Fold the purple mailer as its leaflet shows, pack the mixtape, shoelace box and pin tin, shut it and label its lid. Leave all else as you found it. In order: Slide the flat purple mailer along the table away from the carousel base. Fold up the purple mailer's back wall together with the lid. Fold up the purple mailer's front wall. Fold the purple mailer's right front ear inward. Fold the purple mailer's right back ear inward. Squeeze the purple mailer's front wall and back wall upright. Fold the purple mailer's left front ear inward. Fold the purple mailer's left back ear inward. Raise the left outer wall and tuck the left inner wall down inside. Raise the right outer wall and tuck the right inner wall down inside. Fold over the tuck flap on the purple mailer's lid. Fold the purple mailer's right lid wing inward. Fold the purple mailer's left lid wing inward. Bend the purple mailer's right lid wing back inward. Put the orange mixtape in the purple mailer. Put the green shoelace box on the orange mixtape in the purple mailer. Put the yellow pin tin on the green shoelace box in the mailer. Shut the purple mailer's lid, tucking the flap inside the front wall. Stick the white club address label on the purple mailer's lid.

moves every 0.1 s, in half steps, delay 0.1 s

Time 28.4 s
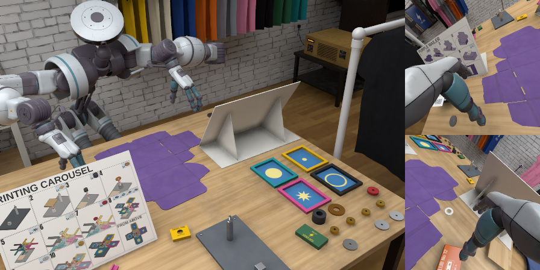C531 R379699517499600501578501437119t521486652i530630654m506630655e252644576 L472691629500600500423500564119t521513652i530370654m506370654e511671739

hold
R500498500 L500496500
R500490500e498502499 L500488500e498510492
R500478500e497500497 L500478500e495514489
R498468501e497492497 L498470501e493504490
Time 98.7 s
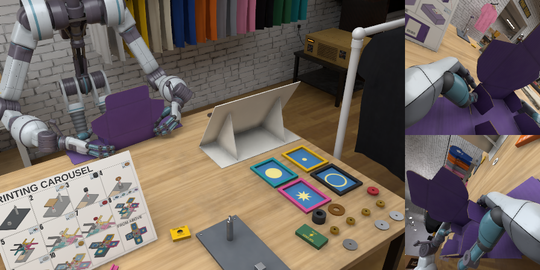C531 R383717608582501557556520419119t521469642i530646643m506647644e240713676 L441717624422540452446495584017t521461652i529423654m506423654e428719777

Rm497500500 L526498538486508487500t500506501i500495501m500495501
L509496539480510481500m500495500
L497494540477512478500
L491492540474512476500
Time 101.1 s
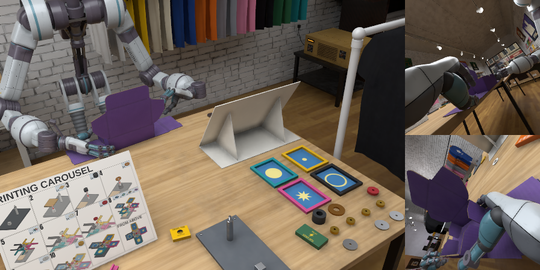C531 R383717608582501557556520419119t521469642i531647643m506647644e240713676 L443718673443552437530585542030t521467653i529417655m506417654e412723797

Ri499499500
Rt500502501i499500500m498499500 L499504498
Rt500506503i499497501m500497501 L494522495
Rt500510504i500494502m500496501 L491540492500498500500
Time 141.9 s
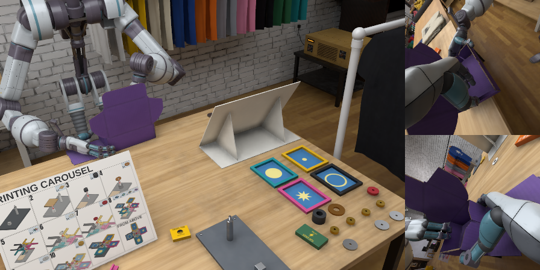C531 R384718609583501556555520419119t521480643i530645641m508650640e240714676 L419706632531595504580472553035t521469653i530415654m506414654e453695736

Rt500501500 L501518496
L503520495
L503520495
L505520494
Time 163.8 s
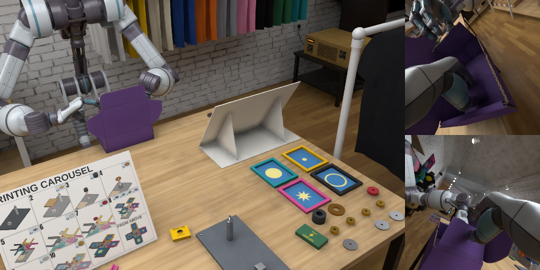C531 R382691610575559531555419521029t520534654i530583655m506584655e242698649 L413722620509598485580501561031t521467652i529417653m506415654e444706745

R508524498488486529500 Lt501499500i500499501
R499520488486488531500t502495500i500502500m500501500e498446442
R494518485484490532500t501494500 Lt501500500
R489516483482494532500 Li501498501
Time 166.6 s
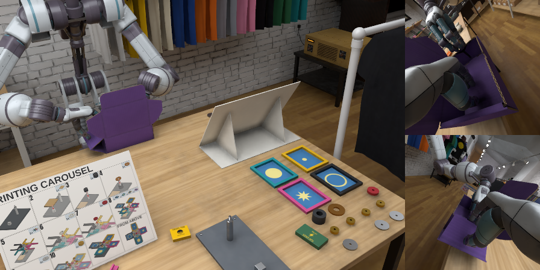C531 R375707606534592518581462545043t522517654i530584654m506577650e240679631 L413722620510598485579501561032t520468653i529418653m506414654e444706745

R506478498t500507499i500507500m500512504
R496466495
R486460487
R478462483
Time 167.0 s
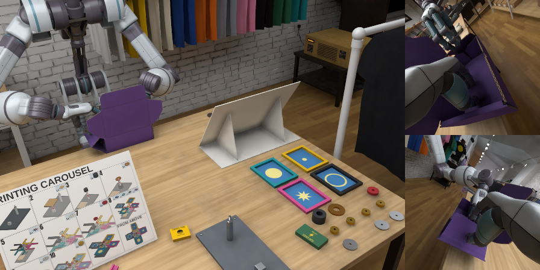C531 R374700605536591520579459545045t521525653i530590654m506590654e239677630 L413722620509598485580502560031t521467653i529416653m506414654e444706745

R471466479m500501500
R464468475504500499500 Lt501502501
R455478474505504494500
R451490475509508487500
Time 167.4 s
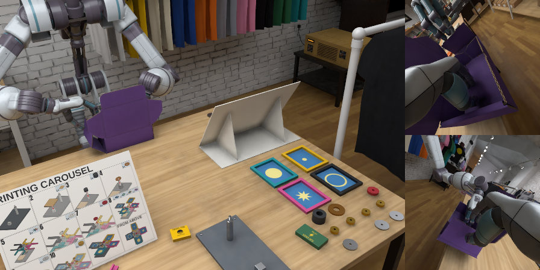C531 R367691601537590521579457544045t522525653i530591654m506591655e233673631 L413722620509598485580501560031t521467653i529417653m506414654e444705745

R450504477512510478500e447508539
R449512475515514473500
R449518475514516471500
R454516480512514471500
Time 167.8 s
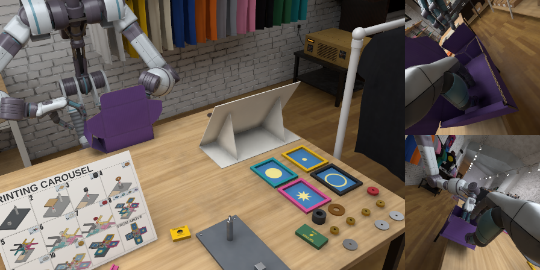C531 R356690597554581524574441533045t522525653i530591654m506591655e222676641 L413722620510598486580501560031t521468653i529417653m506414654e444706745

R473514487508508483500
R494510493505504494500
hold
hold
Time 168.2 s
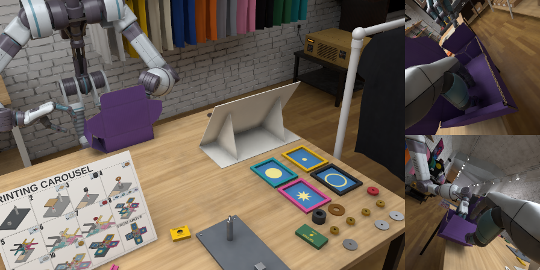C531 R351691595564573524568432526045t522525653i530591654m506591655e219679646 L413722620510598486580501560031t521468653i529417653m506414654e444706745

hold
hold
R501506498
R502510499
hold
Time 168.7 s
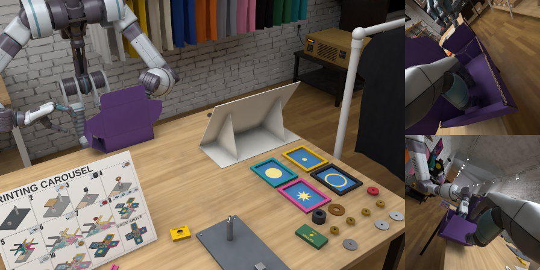C531 R351692595564573524568432526045t522525653i530591654m506591655e219679646 L413722620510598486580501560031t521467653i529417653m506414654e444706745

R503508497
hold
hold
R499534502505504488500
R498562509509506474500e508560556
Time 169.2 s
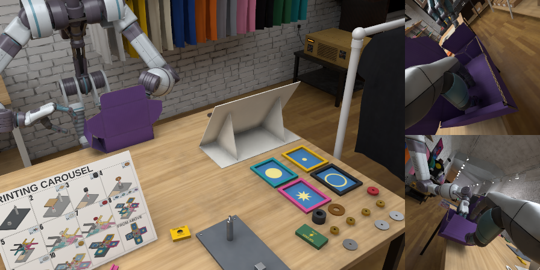C531 R351692595565573524568431526045t522525653i530591654m506591655e220682648 L413722620510598486580501560031t521467653i529417653m506414654e444705745

R501578512512506471500e522572560
R509570510509504474500e534566551
R524562512507500481500e541556534
R537544512505496488500
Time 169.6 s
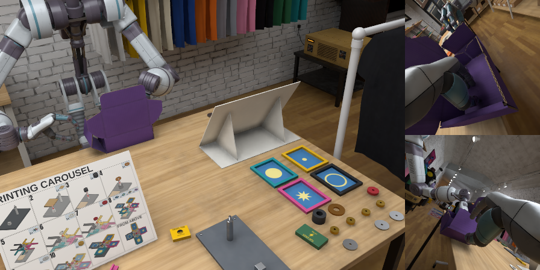C531 R352706599578556526553417518045t522525653i530591654m506591655e226696659 L413722620510598486580501561031t521468653i529417653m506414654e444705745

R548522513504492493500
R555506515503490495500
R557498517500490500500
R557494517498488507500t500501500i500499500m500499500e530496468
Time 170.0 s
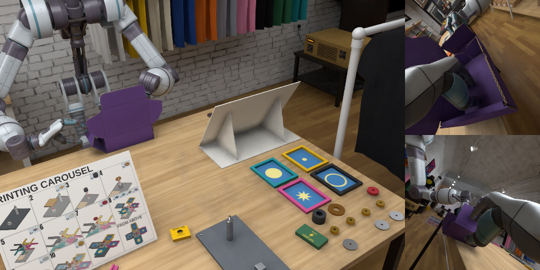C531 R362709602580551532547414519045t522525653i530591654m506591655e236701657 L413722620510598486580501560031t521468653i529417653m506414654e444705745

R556490513495488512500t500503500e524484460
R551490510494490516500t500501500
R545496510490490522500
R538500508487490527500t500501500m500498500
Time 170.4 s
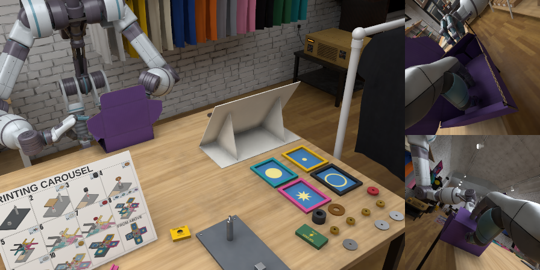C531 R373707606572559536553420527043t522527653i530590654m506590654e241697648 L413722620510598486580501560031t521468653i529417653m506414654e444705745

R528506504484494530500m500499500
R521514502482498532500t500506499i500497500m500498500
R515518502484500532500
R511518501486500529500t500505499i500497500m500498499e496460464
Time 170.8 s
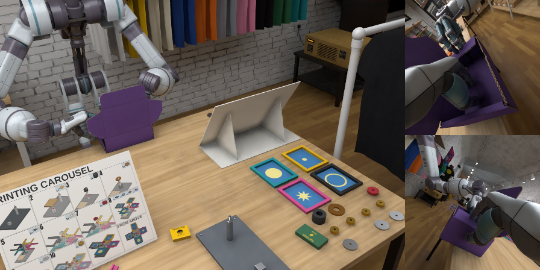C531 R377709608555578530568437538039t522530653i530588654m506589655e241689639 L413722620510598486580501561031t521468653i529417653m506414654e444705745

R506514498491500517500t500503500
R503512497496500507500m500498500
Rt500502500
R503510497
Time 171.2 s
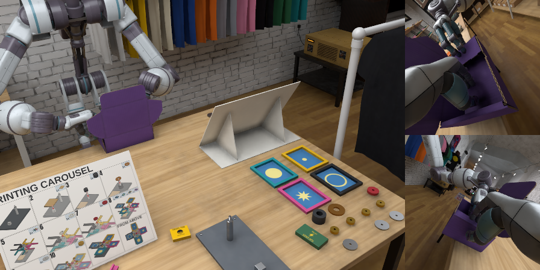C531 R378711608546585525574447541035t522533653i530587654m506590654e241685636 L413722620510598486580501561031t520467653i529417653m506414654e444705745

hold
R505510496499500502500
R507516496494500514500
R510522493487500527500
